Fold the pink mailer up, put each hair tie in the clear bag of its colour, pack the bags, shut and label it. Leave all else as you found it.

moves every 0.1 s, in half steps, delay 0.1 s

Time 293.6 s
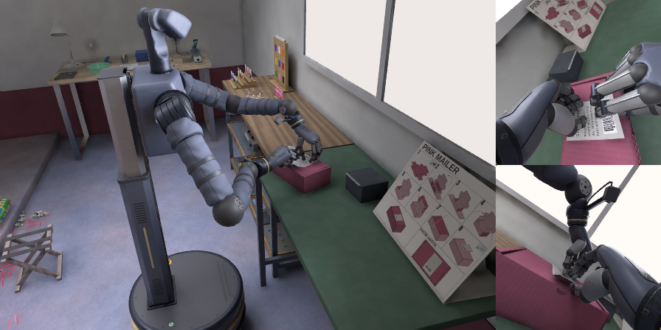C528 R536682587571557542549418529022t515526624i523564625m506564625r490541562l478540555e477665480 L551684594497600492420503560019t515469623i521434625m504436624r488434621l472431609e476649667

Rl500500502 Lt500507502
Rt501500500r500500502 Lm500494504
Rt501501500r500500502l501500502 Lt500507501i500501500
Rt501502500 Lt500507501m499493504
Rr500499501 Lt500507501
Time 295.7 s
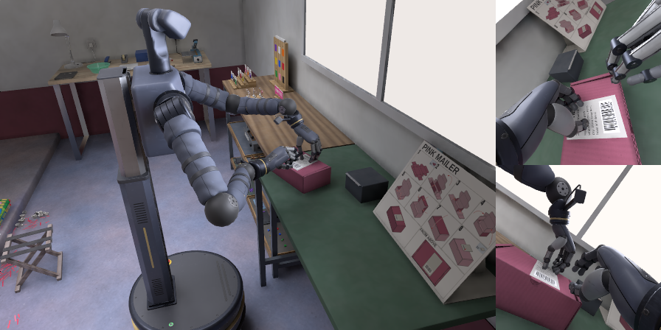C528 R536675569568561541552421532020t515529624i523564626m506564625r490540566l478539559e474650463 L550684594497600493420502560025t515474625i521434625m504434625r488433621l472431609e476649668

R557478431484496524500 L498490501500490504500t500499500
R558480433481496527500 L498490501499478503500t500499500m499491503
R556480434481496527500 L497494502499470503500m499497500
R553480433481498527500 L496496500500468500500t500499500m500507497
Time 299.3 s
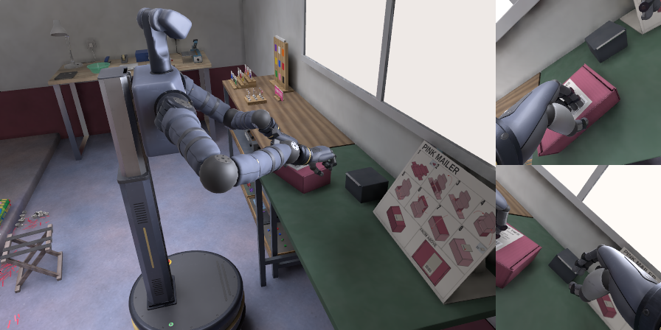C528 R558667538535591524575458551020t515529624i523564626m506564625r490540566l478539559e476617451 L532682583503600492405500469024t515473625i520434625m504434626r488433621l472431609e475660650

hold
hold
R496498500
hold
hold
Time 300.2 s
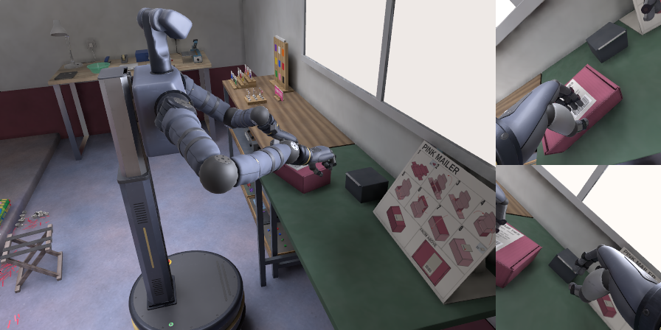C528 R558667538535591524575458551033t515522624i523571625m506571625r490540566l478539559e476617451 L530676589503600492404500473035t515478625i521428625m504428626r488427621l472425609e474658657

L458456581500510500500e481468593
R500500500 L453468584498508501500e464480587
L450474584498506501500e450488584
L451476585501506502500e443486581
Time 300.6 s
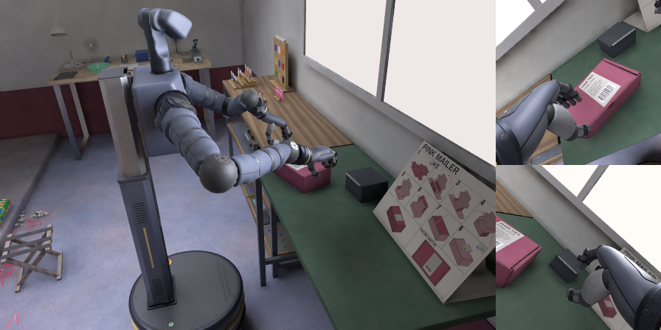C528 R558667538535591524575458551049t515515624i523579625m506579625r490540566l478539559e476617451 L520669608502600491402501479049t515486625i522421625m504421626r488420621l472418609e467653676

L452476587501506502500e438480579
L450476588500506500500e429476580
L452476580500506500500e428474574
L471486548
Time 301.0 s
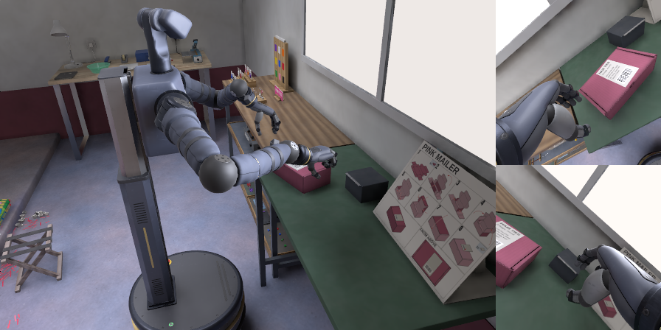C528 R558667539535591524575458551049t515515624i523579625m506579625r490540566l478539559e476617451 L509663626502600491401501484050t515486625i522421625m504421626r488420621l472418609e452648694

hold
L502500499
hold
hold
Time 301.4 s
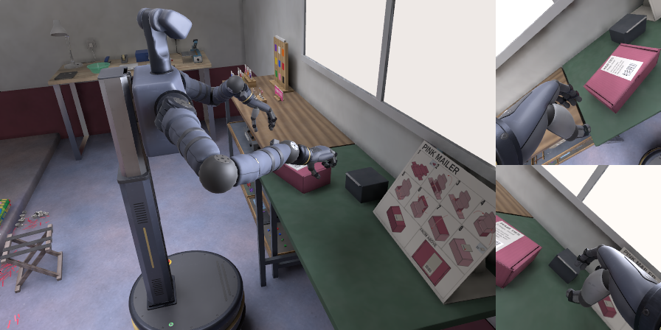C528 R558667538535591524575458551049t515515624i523579625m506579625r490540566l478539559e476617451 L508663628502600491401500484050t515486625i522421625m504421626r488420621l472418609e450647696

hold
hold
hold
hold
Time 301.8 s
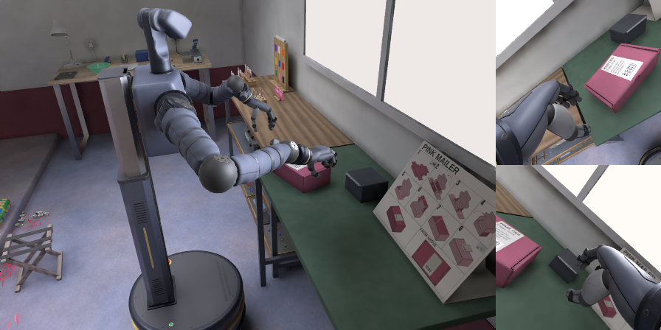C528 R558667538535591524575458551049t515515624i523579625m506579625r490540566l478539559e476617451 L508663628502600491401500484050t515486625i522421625m504421626r488420621l472418609e450647696

hold
hold
hold
hold
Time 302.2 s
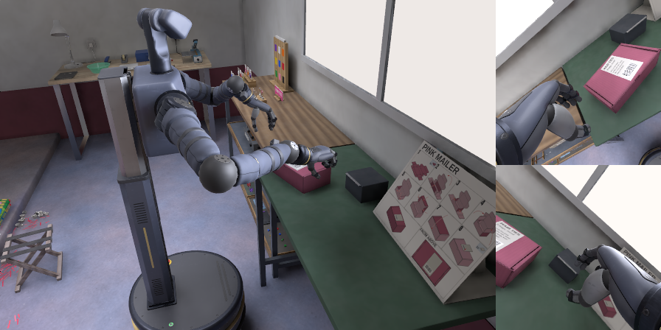C528 R557667538535591524575458551049t515515624i523579625m506579625r490540566l478539559e476617451 L508663628502600491401500484050t515486625i522421625m504421626r488420621l472418609e450647696

hold
hold
R500500500
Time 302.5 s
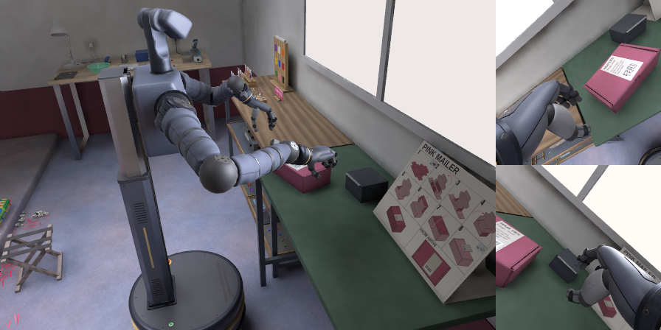C528 R558667538535591524575458551049t515515624i523579625m506579625r490540566l478539559e476617451 L508663628502600491401500484050t515486625i522421625m504421626r488420621l472418609e450647696

done
